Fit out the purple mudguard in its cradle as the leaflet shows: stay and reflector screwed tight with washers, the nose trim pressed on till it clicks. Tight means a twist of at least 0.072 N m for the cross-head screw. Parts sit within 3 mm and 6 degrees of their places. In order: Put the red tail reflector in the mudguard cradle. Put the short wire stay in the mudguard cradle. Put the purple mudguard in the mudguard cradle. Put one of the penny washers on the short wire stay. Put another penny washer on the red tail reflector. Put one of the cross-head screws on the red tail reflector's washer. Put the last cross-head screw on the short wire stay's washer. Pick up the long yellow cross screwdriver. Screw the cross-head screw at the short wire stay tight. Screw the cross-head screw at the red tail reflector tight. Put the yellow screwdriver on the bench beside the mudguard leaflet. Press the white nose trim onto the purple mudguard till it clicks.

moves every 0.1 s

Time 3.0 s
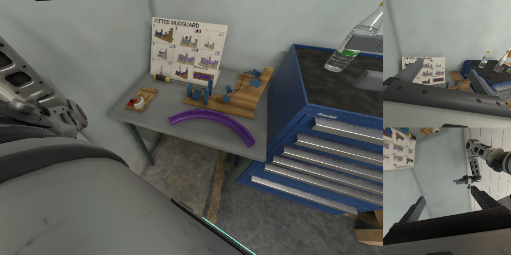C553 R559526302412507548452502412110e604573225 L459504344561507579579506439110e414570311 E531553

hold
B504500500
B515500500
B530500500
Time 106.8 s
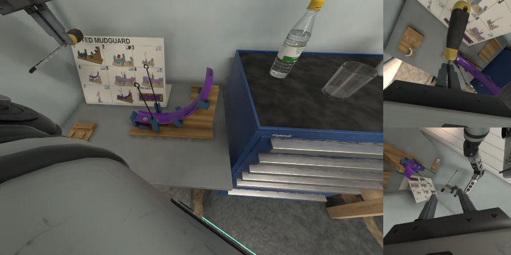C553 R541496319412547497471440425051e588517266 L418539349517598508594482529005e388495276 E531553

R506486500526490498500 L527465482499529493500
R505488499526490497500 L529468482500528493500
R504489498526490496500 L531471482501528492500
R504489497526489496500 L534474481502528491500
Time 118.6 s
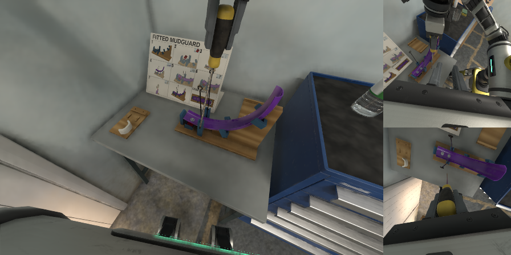C551 R513530327494600499599506512030e574500291 L478504312578563493495494400025e386489266 E509551

R529501546501501492500e485484497
R517506541501500496500e481497504
R503514534501500498500
R490520523
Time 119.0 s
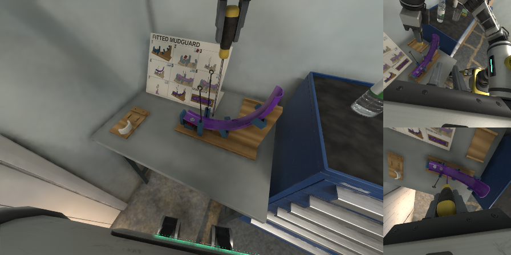C551 R519534344500600500599500511030e566498291 L478504312578563493495494400025e386489266 E509551

R482523513
R478524508
R478523507500500500500
R483518506
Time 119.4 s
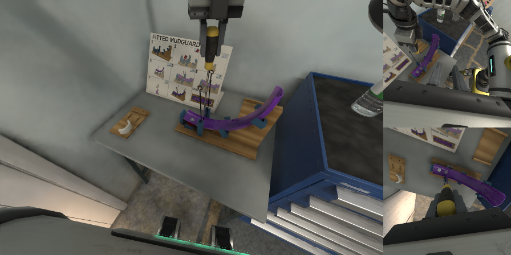C551 R510544347500600500599500511030e558503295 L478504312578563493495494400025e386489266 E509551

R489512504
R495506502
R498502500
hold
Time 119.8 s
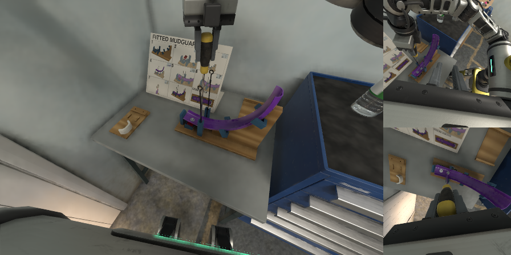C551 R508546348500600500599500511030e555505295 L478504312578563493495494400025e386489266 E509551

hold
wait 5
R503501501
R505502501
R504502501
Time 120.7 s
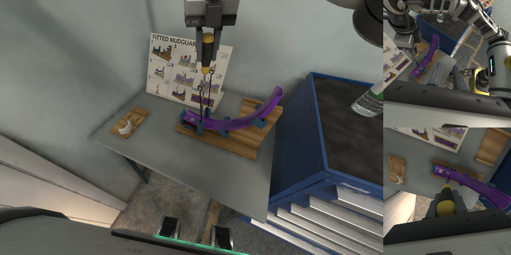C551 R509547348500600500599500511030e556505295 L478504312578563493495494400025e386489266 E509551

R503502501
R502503501
R501503500
R500503500
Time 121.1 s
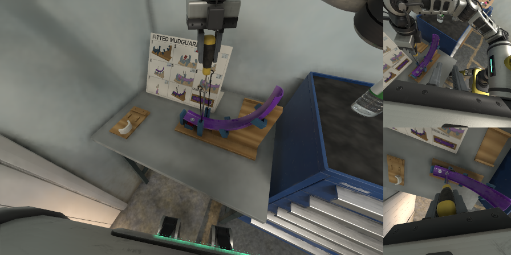C551 R510548349500600500599500511030e557506296 L478504312578563493495494400025e386489266 E509551

R500504500
R500504500
R500506500
hold
hold
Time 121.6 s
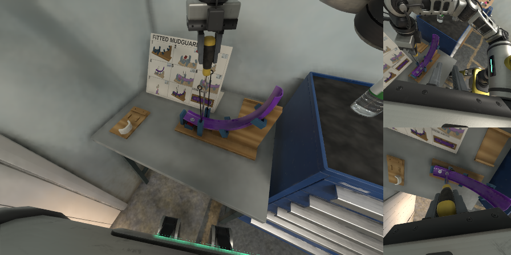C551 R510548349500600500599500511030e558506296 L478504312578563493495494400025e386489266 E509551

R499506501499524500500
R499507501499548500500
R499507500500556501500
R499507500500557501500
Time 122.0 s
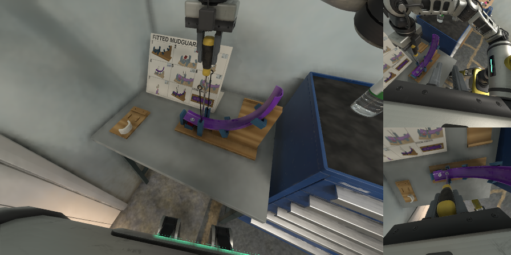C551 R510548349500600500590500456030e557505296 L478504312578563493495494400025e386489266 E509551

R499507501500558501500
R499507502500558501500e500496499
R499507502500558501500
R499507502500558500500
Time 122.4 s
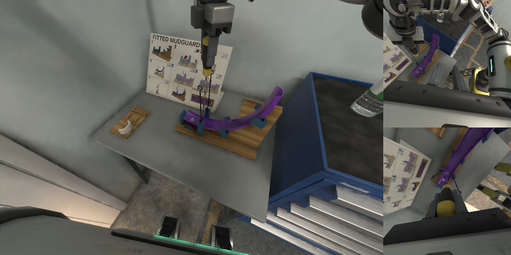C551 R510548349500600500524500403030e557503295 L478504312578563493495494400025e386489266 E509551

R499507502500558500500
R500507501500558500500
R500507501500558500500
R500507501500558500500
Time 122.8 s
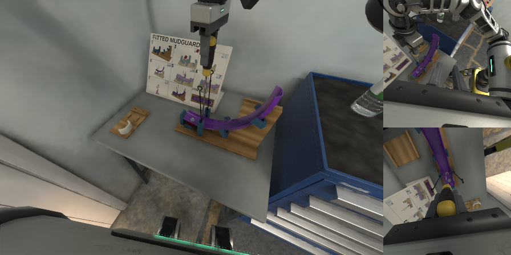C551 R510548349500600500441500419030e556502295 L478504312578563493495494400025e386489266 E509551

R500507501500557500500
R500507501500557500500e499494497
R500507501500558500500
R499507501500558499500
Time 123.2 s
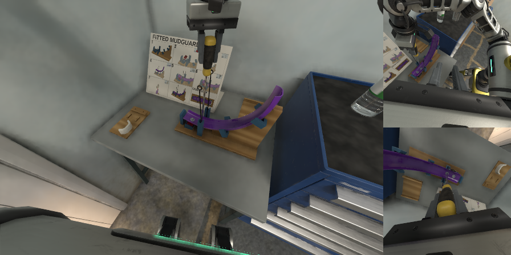C551 R510548349499600500400499493030e555499293 L478503312578563493495494400025e386489266 E509551

R499507501500558499500
R500507501500558500500
R501507500500558500500
R500507500500558500500
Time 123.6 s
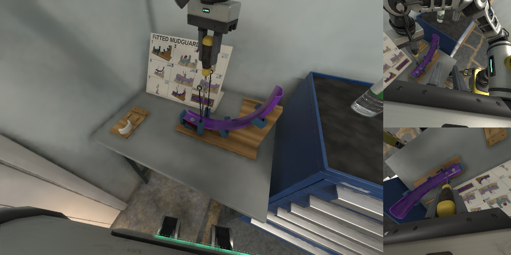C551 R510548349499600500431500572030e554496292 L478503312578563493495494400025e386489266 E509551

R500507500500557499500
R499507500500553499500
R500507501500534500500
hold
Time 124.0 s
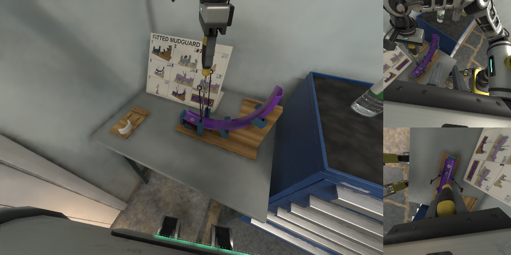C551 R510548349500600500495500600030e553494291 L478503312578563493495494400025e386489266 E509551

hold
hold
R499501501500494499500
R499496501500485499500
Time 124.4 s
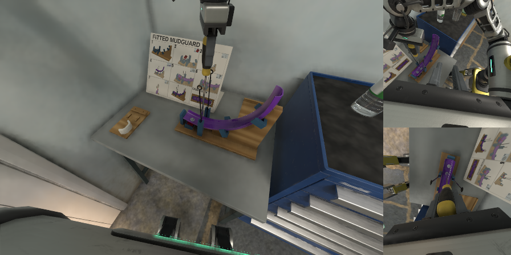C551 R510548349500600500493500600030e553495291 L478503312578563493495494400025e386489266 E509551

R500495500500469500500
R500497499500453500500e502501501
R500500500500445500500
R499500501500444500500
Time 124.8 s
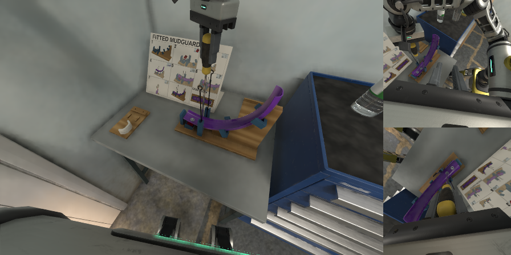C551 R510547349500600500435500576030e554496292 L478503312578563493495494400025e386489266 E509551

R500500501500445500500
R500499500500444500500
R500500500500444500500
R500500500500444500500
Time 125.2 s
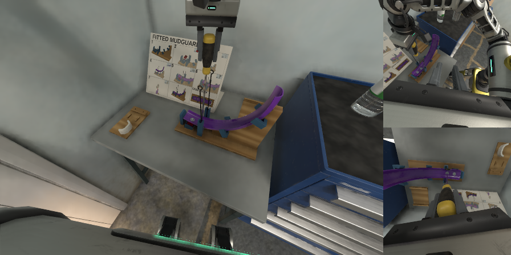C551 R510547349500600500400500502030e555498293 L478504312578563493495494400025e386489266 E509551

R499500500500444500500
R499500500500444500500
R499500500500444500500
R500500499500444500500e502501501
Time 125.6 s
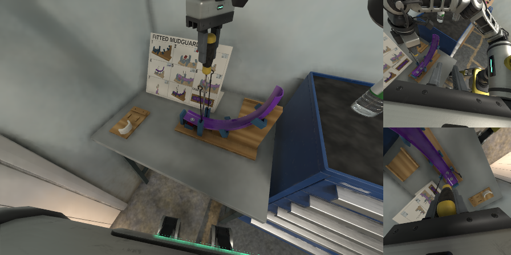C551 R510547349500600500433500426030e555501294 L478504312578563493495494400025e386489266 E509551

R500500499500444500500
R500500500500444500500
R500500500500444500500
R500500500500444500500
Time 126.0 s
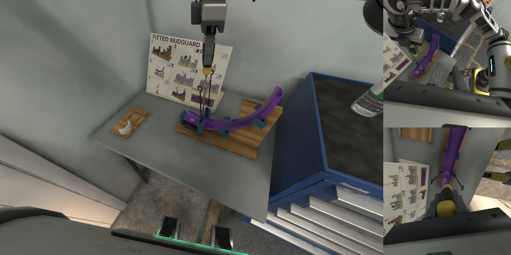C551 R510547349500600500512500401030e556502295 L478504312578563493495494400025e386489266 E509551

R500500499500444500500
R500500499500444500500
R501500499500444500500
R501500500500444500500
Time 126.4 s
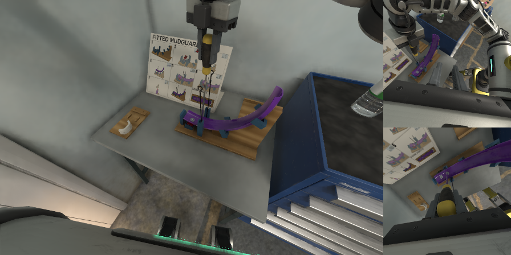C551 R510547349500600500583500444030e557504295 L478504312578563493495494400025e386489266 E509551

R500500500500445500500
R500500500500448500500
R500500500500467499500
hold
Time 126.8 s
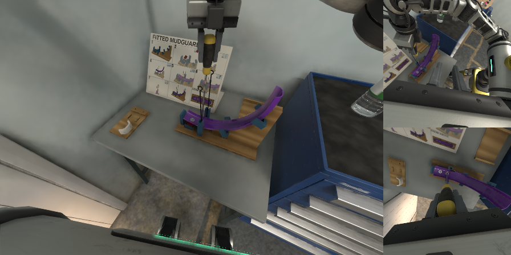C551 R510547349500600500599500510030e557506296 L478504312578563493495494400025e386489266 E509551

hold
hold
R500501500
R499502500
R500504500
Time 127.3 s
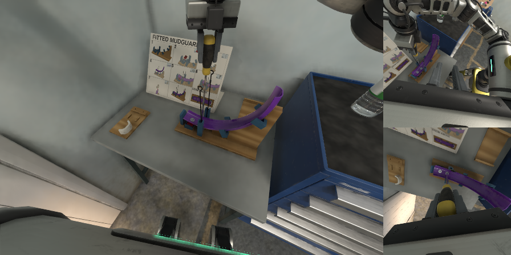C551 R510548349500600500599500511030e557506296 L478504312578563493495494400025e386489266 E509551

R500505500
R500505500
R500505500500504500500
R500504500500524500500
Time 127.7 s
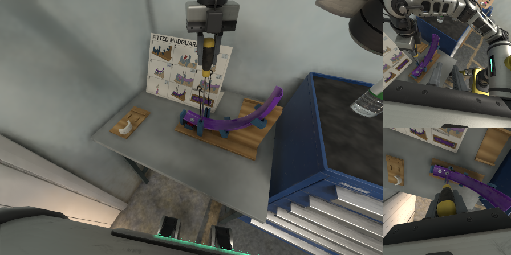C551 R510549349500600500600500509030e557507296 L478504312578563493495494400025e386489266 E509551

R500504501500545500500e501496498
R499504501500555500500e499495498
R499504501500558500500e500496498
R499504501500558500500
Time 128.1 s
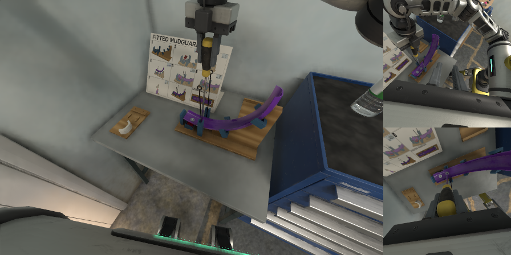C551 R510549349500600500578500438030e557505296 L478504312578563493495494400025e386489266 E509551

R500504501500558500500
R500504501500558500500
R500504501500558500500
R500504501500558500500
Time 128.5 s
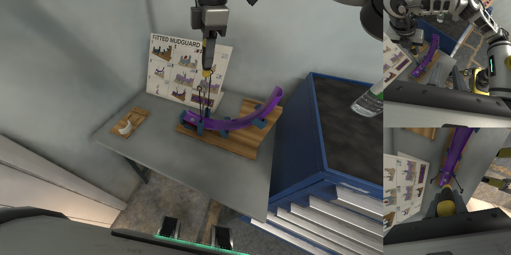C551 R510549349500600500502500400030e557503295 L478504312578563493495494400025e386489266 E509551

R500504501500558500500
R500504500500558500500
R500504500500558500500
R500504501500558500500e498494497
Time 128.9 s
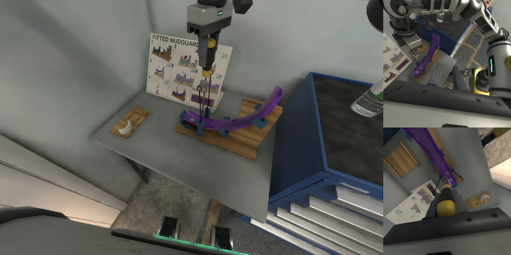C551 R510549349500600500425500434030e556502294 L478504312578563493495494400025e386489266 E509551

R500504501500558500500e497494497
R500504500500558500500e498495498
R500504500500557500500e498495498
R500504500500557500500
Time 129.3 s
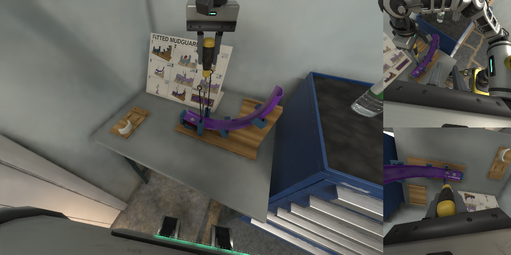C551 R510549349500600500401500515030e555498293 L478504312578563493495494400025e386489266 E509551

R500504500500558500500
R500504500500558500500
R500504500500558501500
R500504500500558501500
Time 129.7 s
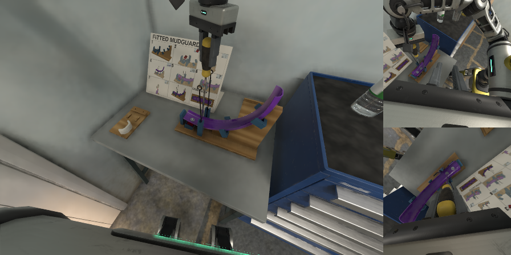C551 R510549349500600500448500585030e554496292 L478504312578563493495494400025e386489266 E509551

R499504500500554500500
R499504501500534500500
hold
hold
